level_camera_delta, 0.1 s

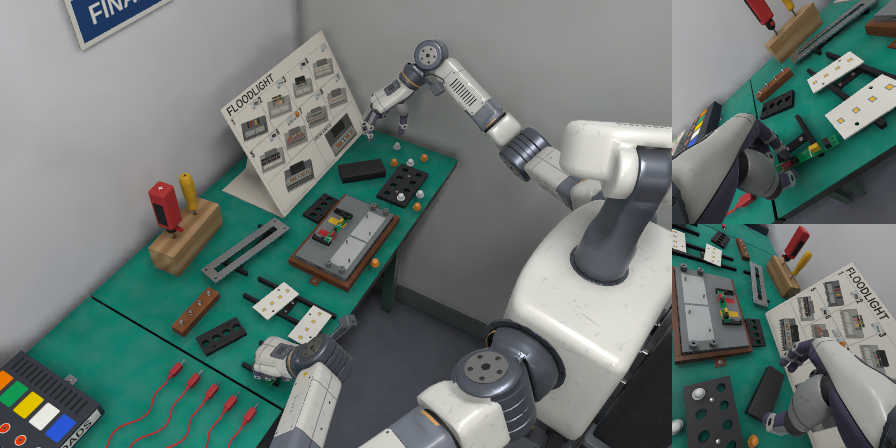R 127 899 1185, 0 100 0, -97 0 -24, 65, tips 15 7 124, 23 87 126, 6 87 125, -10 40 66, -22 39 60. L -112 1041 590, -10 99 7, 82 12 -56, 6, tips 15 -32 124, 15 -62 126, 7 -44 74, -10 -40 66, -22 -39 59. Base. Camera 1068, 0 72 69, 100 0 0

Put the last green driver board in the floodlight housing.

R500500500500500500501t500500500i500500500m500500500r500500500l500500500 L500500500500500500494t500495500i500505500m500500500r500501499l500500499
